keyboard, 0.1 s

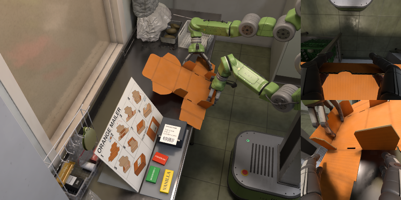R 210 1167 1249, -2 71 -70, -100 0 2, 126, tips 18 -83 142, 18 82 142, -18 82 142, -18 -82 142. L 279 1198 1069, -21 98 7, -29 0 -96, 90, tips 18 53 147, 18 -53 147, -18 -51 147, -18 51 147. Base. Camera 1998, -4 75 66, 100 5 0

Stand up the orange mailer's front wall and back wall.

R> a3 s8
